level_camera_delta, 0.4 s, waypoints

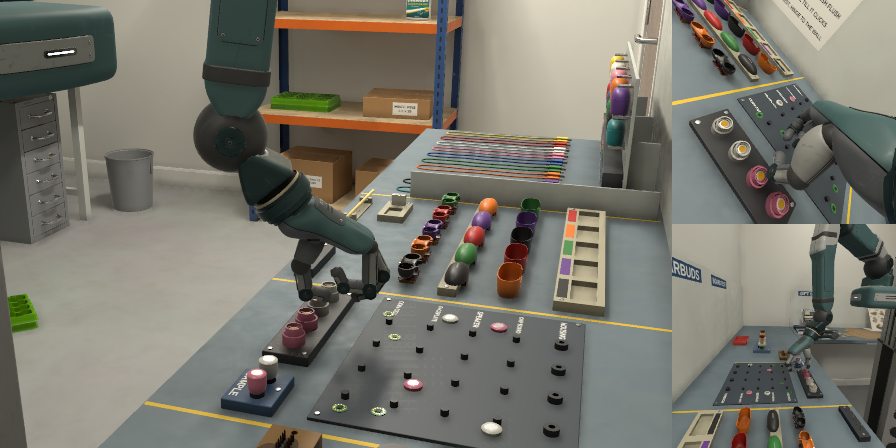R 9 384 852, 1 100 6, 100 -1 2, 12, tips 18 28 107, 18 66 108, 7 44 74. Camera 1227, 0 32 95, 100 -1 0

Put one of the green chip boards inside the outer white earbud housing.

R559512548493481496499t500500500i500499500m500500499
